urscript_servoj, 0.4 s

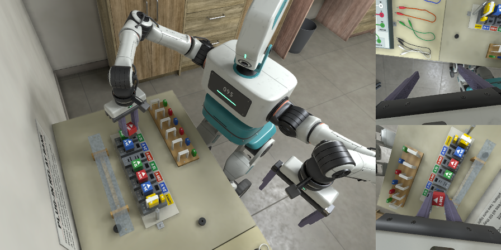R joints 123 26 -108 79 -61 93 -42, 499 -141 197, -1 0 -100, 100 4 -1, 34. L joints 160 69 -124 103 -60 116 -146, 335 391 278, 0 0 -100, 0 -100 0, 128. Torso joints 217. Base. Camera 753 350 952, -46 -40 -80, -74 67 10
servoj([2.1406, 0.4459, -1.8866, 1.3866, -1.0572, 1.6288, -0.7346]) # right
rq_move(187) # right
servoj([2.7854, 1.2001, -2.1674, 1.7991, -1.0487, 2.0221, -2.5482]) # left
rq_move(0) # left
set_torso([0.217])
set_base([0.000, 0.000, 0.0000])

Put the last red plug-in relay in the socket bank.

servoj([2.0291, 0.3807, -1.9877, 1.4056, -1.1103, 1.4277, -0.4097]) # right
rq_move(207) # right
servoj([2.7857, 1.2003, -2.1670, 1.7977, -1.0472, 2.0228, -2.5486]) # left
set_base([0.000, 0.000, -0.0002])
